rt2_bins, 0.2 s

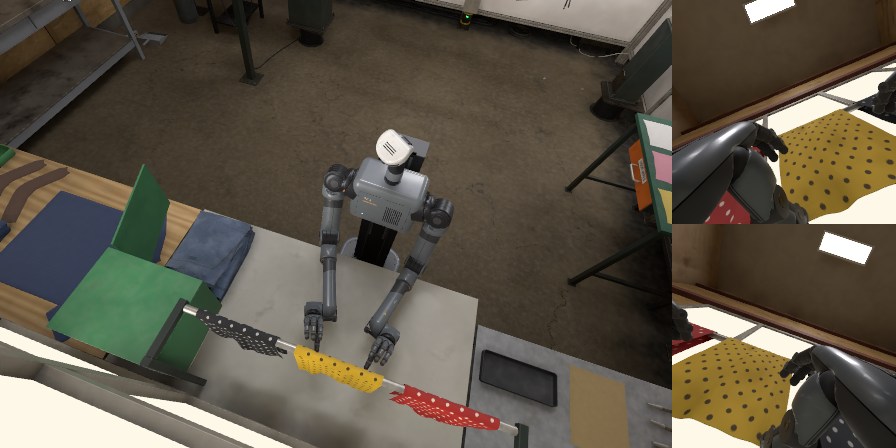R 700 -44 1078, 89 37 27, -25 -11 96, 72, tips 16 2 123, 28 91 124, 6 91 124, -17 91 121. L 686 151 1075, 94 -22 27, 26 -7 -96, 72, tips 17 -3 123, 28 -91 125, 6 -91 125, -17 -91 121. Base. Camera 922 53 2290, -49 -15 -86, -37 93 5

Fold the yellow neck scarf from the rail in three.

0 129 128 128 128 128 128 63 128 128 128 128 128 128 128 128 128 128 128 128 129 128 128 128 128 128 63 128 128 128 128 128 128 128 128 128 128 128 128 128 128 128
